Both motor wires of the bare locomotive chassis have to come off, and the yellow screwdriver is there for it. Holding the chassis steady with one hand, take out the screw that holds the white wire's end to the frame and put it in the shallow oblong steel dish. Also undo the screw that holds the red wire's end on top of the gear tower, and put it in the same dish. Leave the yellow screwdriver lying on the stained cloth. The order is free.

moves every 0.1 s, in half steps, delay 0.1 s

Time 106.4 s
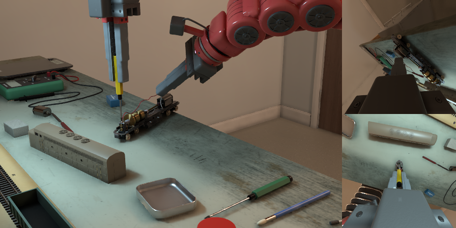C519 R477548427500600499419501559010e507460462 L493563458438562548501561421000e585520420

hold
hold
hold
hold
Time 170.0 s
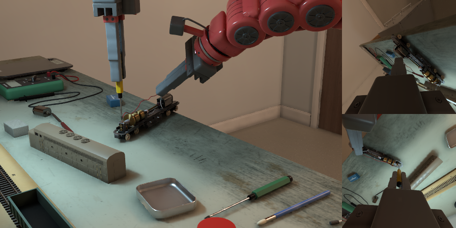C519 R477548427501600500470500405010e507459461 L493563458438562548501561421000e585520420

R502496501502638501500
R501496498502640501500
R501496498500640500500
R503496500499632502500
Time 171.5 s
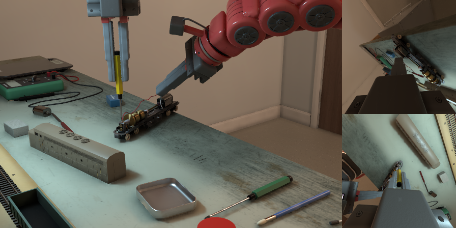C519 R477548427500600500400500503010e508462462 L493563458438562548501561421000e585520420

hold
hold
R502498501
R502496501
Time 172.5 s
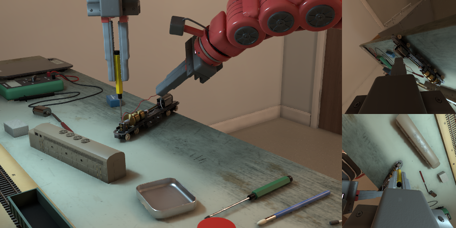C519 R477548427500600500400500503010e508462462 L493563458438562548501561421000e585520420

hold
hold
hold
R503500500
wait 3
R502500501
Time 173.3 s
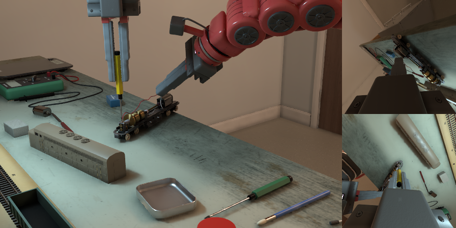C519 R477548427500600500400500503010e508462462 L493563458438562548501561421000e585520420

hold
hold
R502498501
R502496501
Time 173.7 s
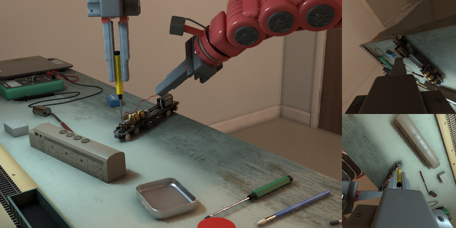C519 R477548427500600500400500503010e508462462 L493563458438562548500561421000e585520420

hold
hold
hold
R503498500
hold
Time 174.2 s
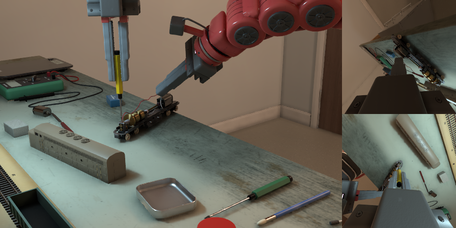C519 R477548427500600500400500503010e508462462 L493563458438562548501561421000e585520420

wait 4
R502500501
hold
R503500500
hold
hold
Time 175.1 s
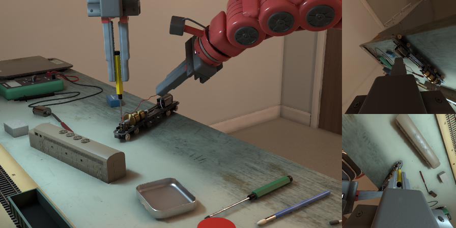C519 R477548427500600500400500503010e508462462 L493563458438562548501561421000e585520420

hold
hold
R502496501
hold
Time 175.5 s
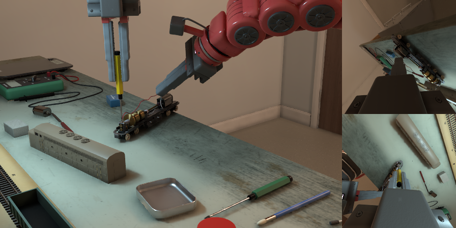C519 R477548427500600500400500503010e508462462 L493563458438562548500561421000e585520420

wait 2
R503498500
hold
R503500500
hold
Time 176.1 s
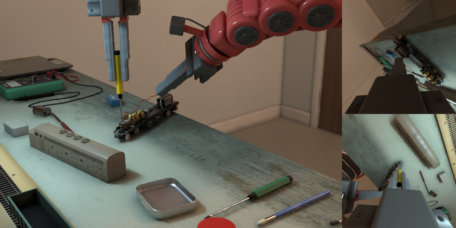C519 R477548427500600500400500503010e508462462 L493563458438562548501561421000e585520420

R502500501
hold
hold
hold
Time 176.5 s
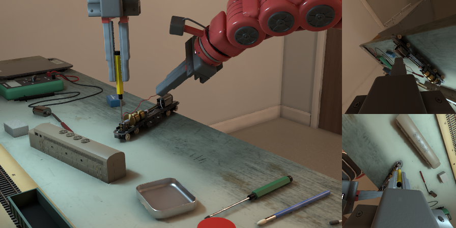C519 R477548427500600500400500503010e508462462 L493563458438562548500561421000e585520420

hold
hold
R500500500500480500500
R500500500500458500500
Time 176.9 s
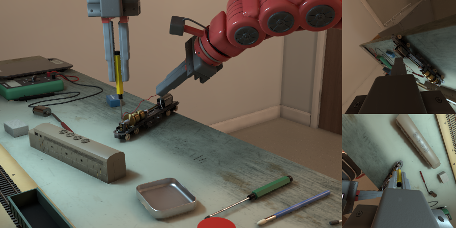C519 R477548427500600500400500503010e508462462 L493563458438562548500561421000e585520420

R500500500500440500500
R501500498502432501500
R501500498502430501500
R501500498502430501500
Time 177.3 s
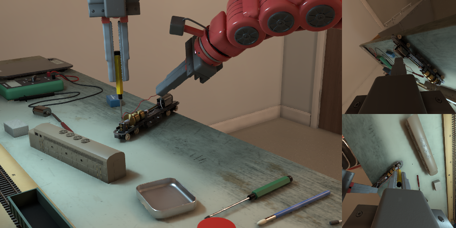C519 R477548427501600500403500476010e508461462 L493563458438562548500561421000e585520420

R500500500500430500500
R502500501499434502500
R500500500499452502500
R500500500499472502500
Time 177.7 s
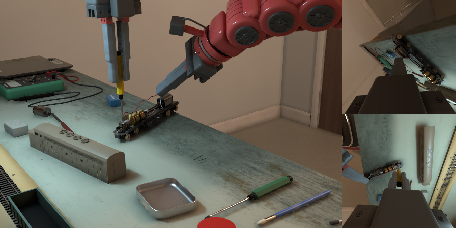C519 R477548427500600501419501441010e507460461 L493563458438562548500561421000e585520420

hold
hold
hold
hold
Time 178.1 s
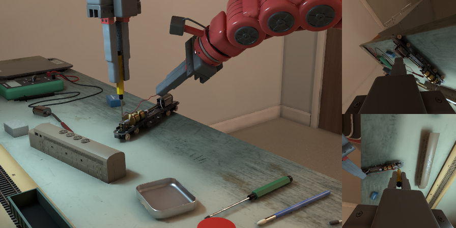C519 R477548427500600500427501432010e507460461 L493563458438562548500561421000e585520420

R500492500
R500488500
R502488501
hold
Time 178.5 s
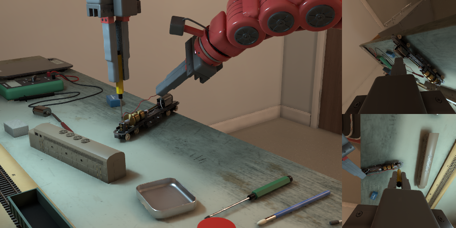C519 R477548427500600500427500432010e508459462 L493563458438562548501561421000e585520420

hold
R503496500
hold
hold
R503498500500520500500
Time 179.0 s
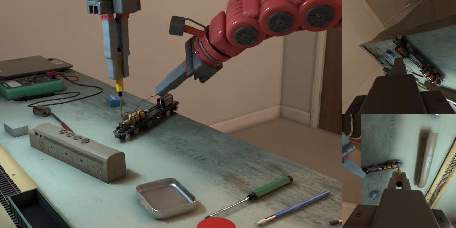C519 R477547427500600500427500432010e508459462 L493563458438562548501561421000e585520420

R503498500500540500500
R503498500500556500500
R500496500500562500500
R500496500500564500500
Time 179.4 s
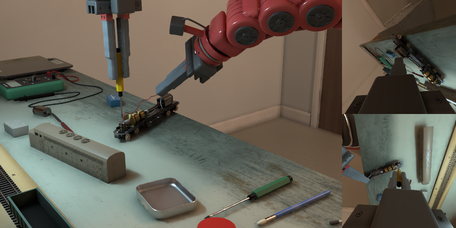C519 R477547427500600500414500449010e508459462 L493563458438562548501561421000e585520420

R500496500500566500500
R503498500500564500500
R503498500500562500500
R501498498500544500500
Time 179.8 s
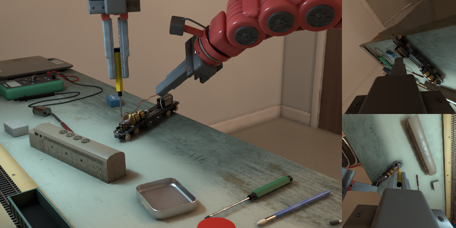C519 R477547427500600500401500483010e508459462 L493563458438562548501561421000e585520420

hold
hold
hold
hold
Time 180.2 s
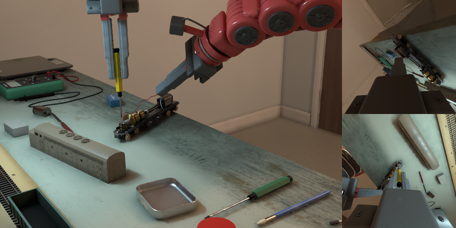C519 R477547427500600500400500498010e508460461 L493563458438562548501561421000e585520420

R502496501500540500500e502514501
R502496501500578500500
R502498501500608500500
R503498502500618500500
R506500502500622500500
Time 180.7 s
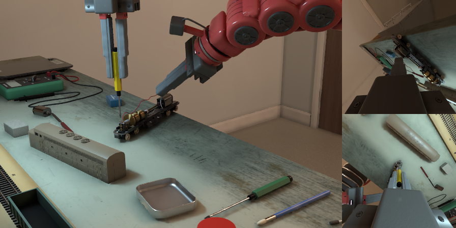C519 R476547427500600500405500530010e508462462 L493563458438562548501561421000e585520420

R504498501500624500500
R500498500500624500500
R502500501500618500500e518544486
R504504501500586500500
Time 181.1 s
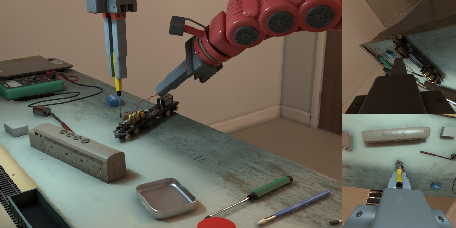C519 R477547427500600499446500584010e510466462 L493563458438562548501561421000e585520420

R503506500502544501500
R504506501502488501500
R503502500502444501500
R502498501500416500500
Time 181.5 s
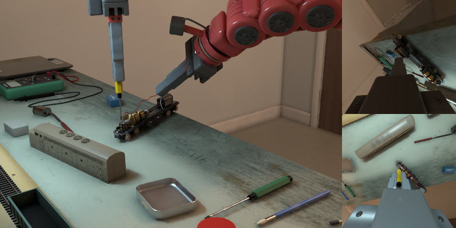C519 R477548427500600500477500597010e512470461 L493563458438562548501561421000e585520420

R502496501500406500500
R503498502500402500500
R502496501500402500500
R503500500500402500500
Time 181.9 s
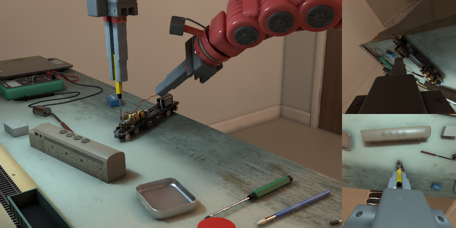C519 R477548427500600500428500570010e509464462 L493563458438562548501561421000e585520420

R501496498500402500500
R503498500500402500500
R504498501500406500500
R503498500500432500500
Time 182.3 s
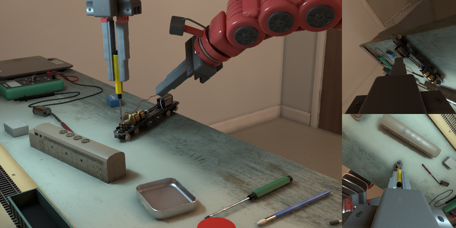C519 R477548427500600500402500522010e508461462 L493563458438562548501561421000e585520420

R500496500500462500500
hold
hold
hold
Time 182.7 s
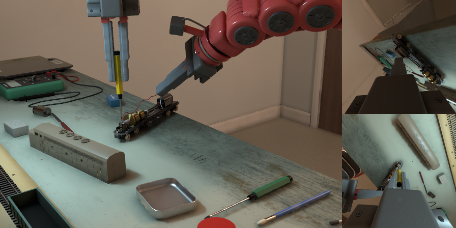C519 R477548427500600500400500499010e508461461 L493563458438562548501561421000e585520420

hold
hold
R503500500
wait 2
R502500501
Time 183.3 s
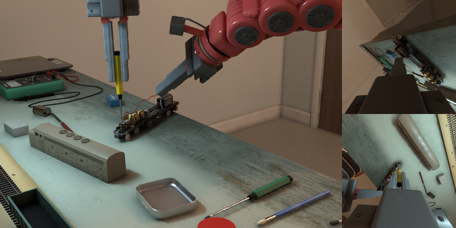C519 R477548427500600500400500499010e508461461 L493563458438562548501561421000e585520420

hold
R502502501
hold
hold
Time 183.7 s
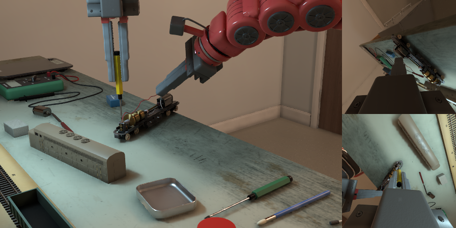C519 R477548427500600500400500499010e508461461 L493563458438562548501561421000e585520420

R502502501500480500500
R502502501500460500500
R502502501500446500500
R502502501500444500500
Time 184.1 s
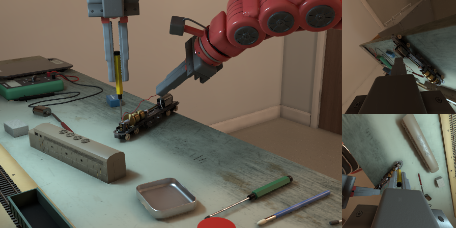C519 R477548427500600500401500486010e508461461 L493563458438562548501561421000e585520420

R502502501500458500500
hold
hold
R504502501500496500500
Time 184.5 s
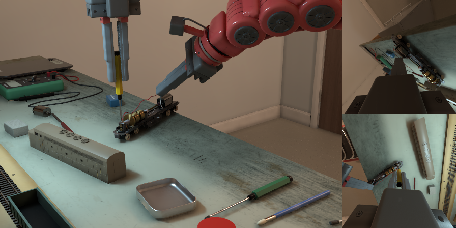C519 R477548427500600500406500465010e507460461 L493563458438562548501561421000e585520420

hold
hold
hold
R504500501501476498500
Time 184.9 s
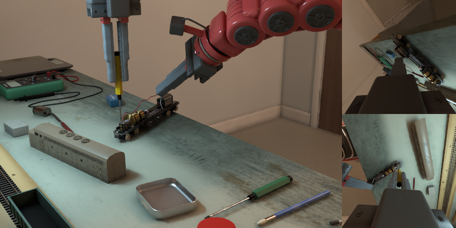C519 R477548427500600500407500464010e507460461 L493563458438562548501561421000e585520420

R504500501501454498500
R505500504500436500500
R505500504500432500500
R505500504500450500500
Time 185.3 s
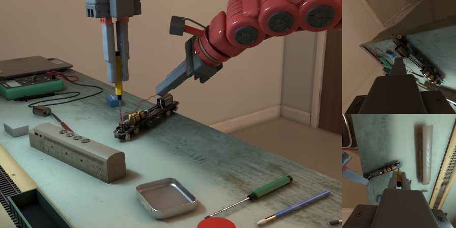C519 R477548427499600500418499443010e507460461 L493563458438562548501561421000e585520420

R504500501501472498500
hold
hold
hold
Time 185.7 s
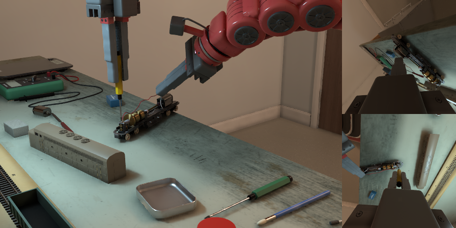C519 R477548427500600500429500429010e507459461 L493563458438562548501561421000e585520420

hold
R504494501
R504490501
R503488500
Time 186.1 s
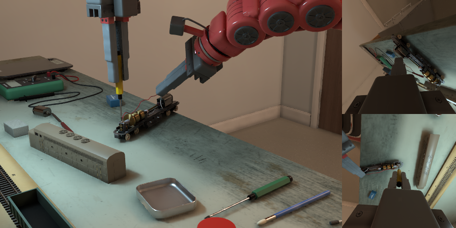C519 R477548427500600500429500429010e507459461 L493563458438562548501561421000e585520420

hold
hold
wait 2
R502498501500502500500
R502498501500514500500
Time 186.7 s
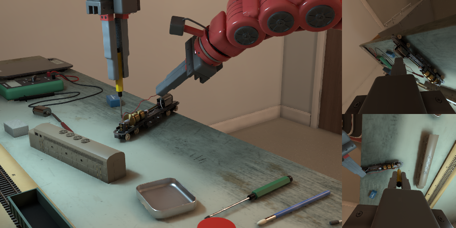C519 R477547427500600500429500429010e507459461 L493563458438562548501561421000e585520420

R502498501500532500500
R503496500500552500500
R503496500500560500500
R502496501500558500500e495492496
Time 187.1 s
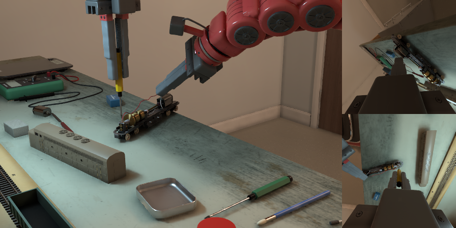C519 R477547427500600500420500440010e507459461 L493563458438562548501561421000e585520420

R502496501500540500500
R502496501500522500500
hold
hold
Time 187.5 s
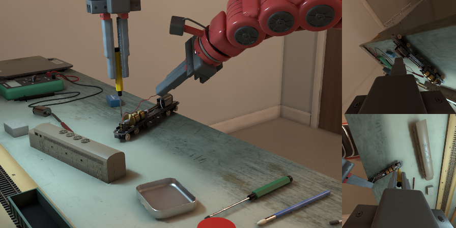C519 R477547427500600500407500463010e507458461 L493563458438562548501561421000e585520420

hold
R503500500
R503504500
R503506500
hold
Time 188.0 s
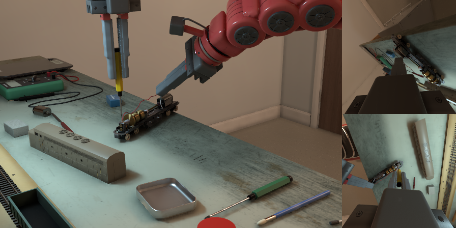C519 R477547427501600500407500464010e507458461 L493563458438562548501561421000e585520420

R500502500
hold
hold
R503498500
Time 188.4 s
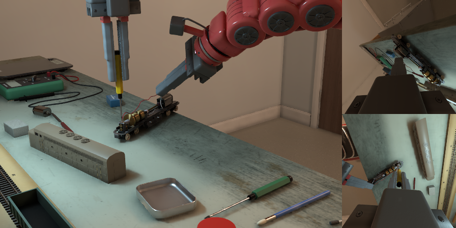C519 R477548427501600500407500464010e507458461 L493563458438562548501561421000e585520420

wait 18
R500498500
hold
R502500501
hold
R503500500
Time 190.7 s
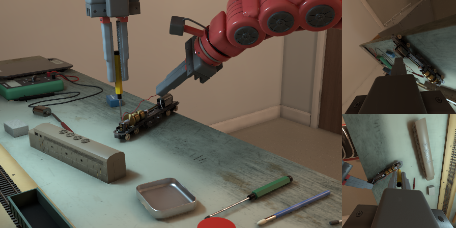C519 R477548427500600500407500464010e507458461 L493563458438562548501561421000e585520420

hold
hold
hold
hold
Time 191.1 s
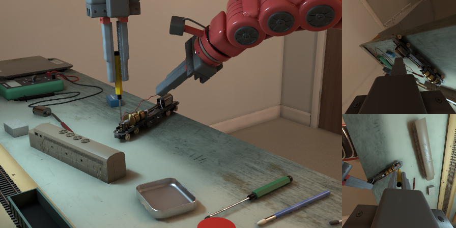C519 R477548427500600500407500464010e507458461 L493563458438562548501561421000e585520420

R503496500
R504490501
hold
hold
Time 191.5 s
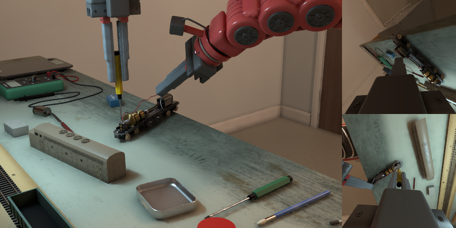C519 R477548427500600500407500464010e507458461 L493563458438562548501561421000e585520420

hold
R503500500
R503502500
hold
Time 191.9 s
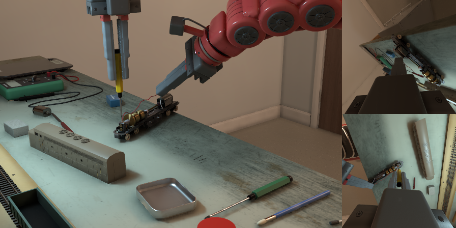C519 R477548427500600500407500464010e507458461 L493563458438562548501561421000e585520420

R502502501
hold
hold
hold
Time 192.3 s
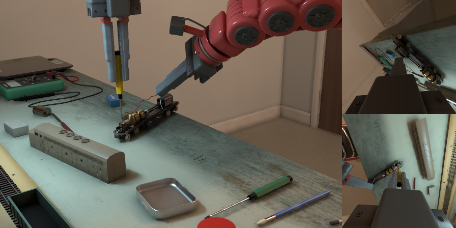C519 R477548427501600500407500464010e507458461 L493563458438562548501561421000e585520420

R501500498
hold
hold
hold
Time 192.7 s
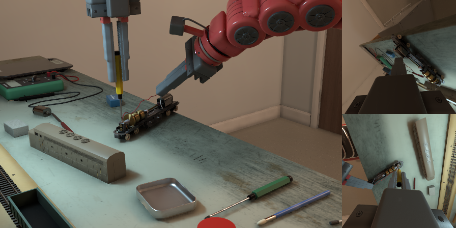C519 R477548427501600500407501464010e507458461 L493563458438562548501561421000e585520420

hold
hold
R503500500500496500500
R503500500500474500500
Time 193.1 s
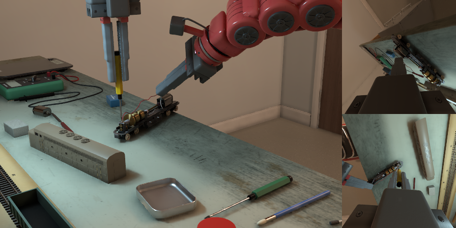C519 R477548427500600500407500464010e507458461 L493563458438562548501561421000e585520420

R503500500500448500500
R503500500500426500500
R503500500500416500500
R503500500500414500500
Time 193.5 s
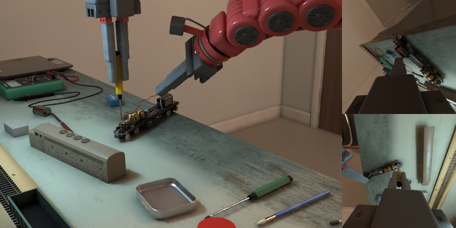C519 R477548427500600500421500439010e507458460 L493563458438562548501561421000e585520420

R503500500500418500500
R503500500500440500500
hold
hold
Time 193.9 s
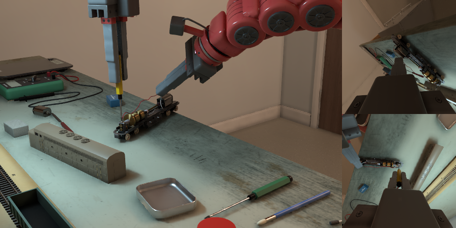C519 R477548427500600501452500412010e507458460 L493563458438562548501561421000e585520420

hold
hold
hold
R503500502500472500500
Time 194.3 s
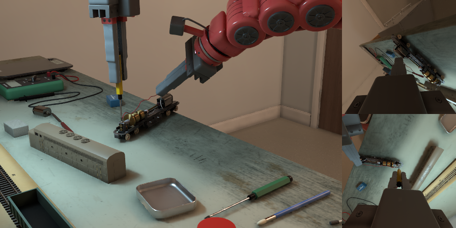C519 R477548427500600501455500411010e507458460 L493563458438562548501561421000e585520420

R503500502498446499500
R503500502498424499500
R503500502500416500500
R502500501500414500500
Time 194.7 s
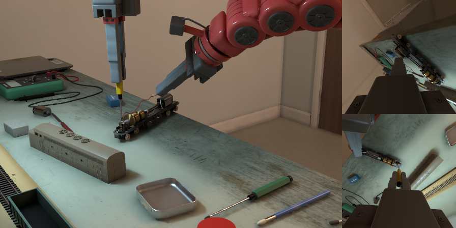C519 R477548427500600500482500402010e507459461 L493563458438562548501561421000e585520420

R502500501500418500500
R502500501500440500500
hold
hold
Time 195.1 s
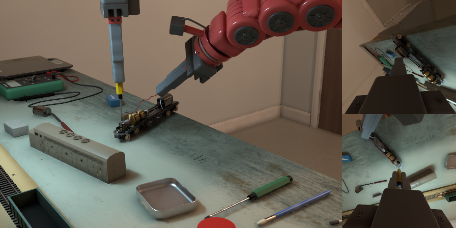C519 R477548427500600500523500403010e507459461 L493563458438562548501561421000e585520420

hold
hold
hold
R502494501
R502488501
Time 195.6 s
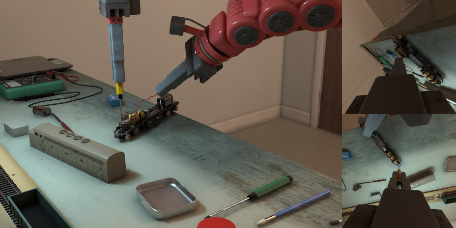C519 R477548427500600500526500403010e507459461 L493563458438562548501561421000e585520420

hold
hold
R504494501
hold
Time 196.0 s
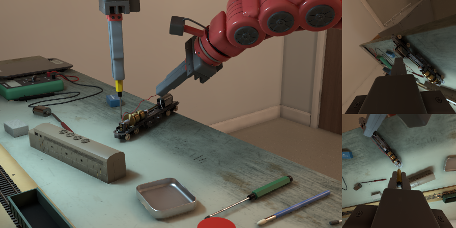C519 R477547427500600500526500403010e507458461 L493563458438562548501561421000e585520420

hold
hold
hold
R501498498500504500500
R501498498500510500500
